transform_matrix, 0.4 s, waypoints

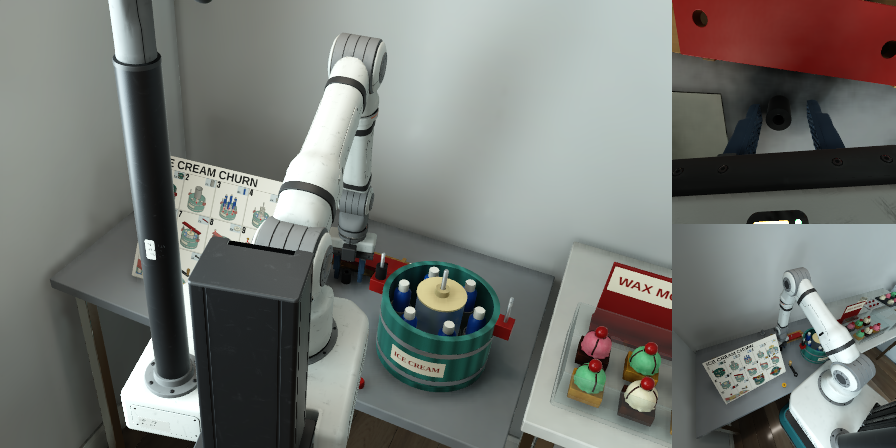R 516 -42 763, 0 0 -100, 0 -100 0, 46. Base. Camera -750 -181 1852, 80 11 -59, 18 -98 6
matrix: 1.000 0.003 -0.001 0.516 0.003 -1.000 0.000 -0.042 -0.001 0.000 -1.000 0.763; gripper: 0.046
base: 0.000 0.000 0.000

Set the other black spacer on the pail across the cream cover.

matrix: 1.000 0.004 0.001 0.516 0.004 -1.000 0.000 -0.042 0.001 0.000 -1.000 0.762; gripper: 0.017
